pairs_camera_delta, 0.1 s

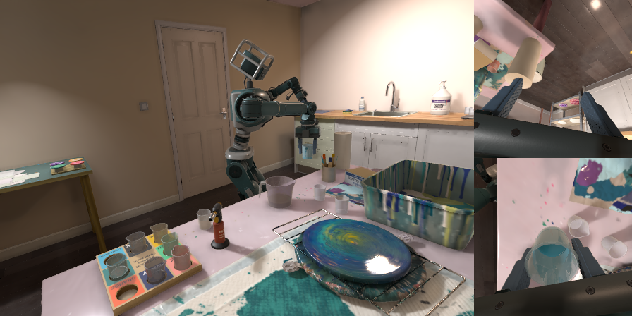R 346 -32 1202, 6 96 26, 88 7 -47, 55. L 500 -354 1727, 52 85 3, 40 -27 88, 87. Base. Camera 539, -7 -96 -26

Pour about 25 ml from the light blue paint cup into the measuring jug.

R: position x=+21 y=-39 z=+7 rotation rx=+0.2 ry=-0.1 rz=+0.0 grip=-7 | L: position x=+0 y=+0 z=+0 | base forward=+0 left=+0 turn_left=+0.0
